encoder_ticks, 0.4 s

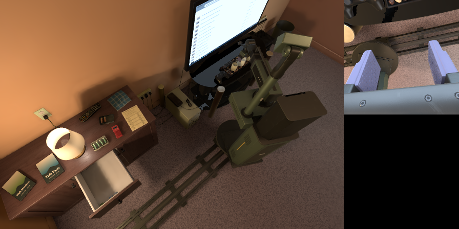R joints 6 44 33 -1 -83 147, 545 -56 855, 11 -4 -99, 45 -89 8, 71. Torso joints 567. Base. Camera -567 837 2093, 46 -10 -88, -20 -98 1
2115,44,33,2032,1101,3723,71,567,0,0,2048

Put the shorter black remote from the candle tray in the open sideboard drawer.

2095,52,43,1988,1110,3311,62,568,0,0,2048
